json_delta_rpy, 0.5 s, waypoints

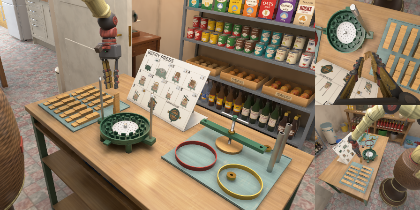R 582 293 181, -2 -23 -97, -68 71 -15, 24. Base. Camera 314 -773 678, 37 79 -48, 91 -40 4

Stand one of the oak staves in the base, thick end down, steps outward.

{"arm": {"position": {"x": 14.1, "y": -18.9, "z": -10.3}, "rotation": {"roll": 13.2, "pitch": -1.5, "yaw": -11.2}}}
